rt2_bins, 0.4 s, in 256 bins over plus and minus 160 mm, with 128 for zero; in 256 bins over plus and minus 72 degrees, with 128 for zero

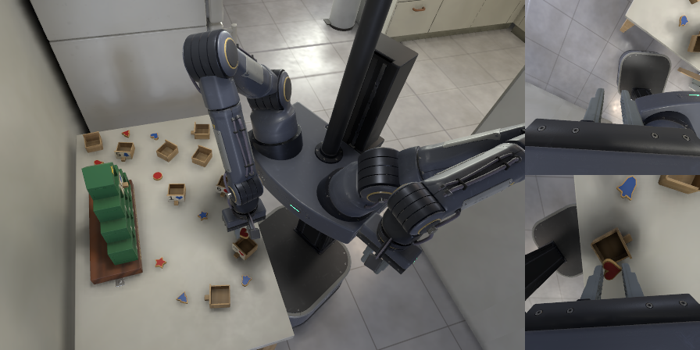R 323 0 79, 0 0 -100, 95 -33 0, 28. L 236 324 294, 0 0 -100, 0 -100 0, 25. Base. Camera 661 361 1012, -45 -41 -80, -73 68 7

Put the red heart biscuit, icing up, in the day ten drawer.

0 131 141 119 128 128 163 195 128 128 128 128 128 128 197 128 128 128
